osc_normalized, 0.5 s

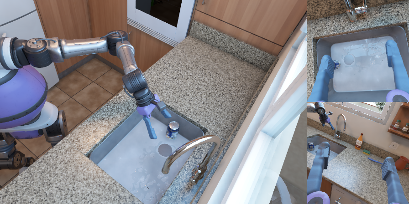R 356 -12 1325, 43 90 -7, 90 -43 2, 100. L 390 726 1128, 37 46 -81, 77 -63 0, 100. Camera 843 560 1829, -62 17 -76, 15 98 10

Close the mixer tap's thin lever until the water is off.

done
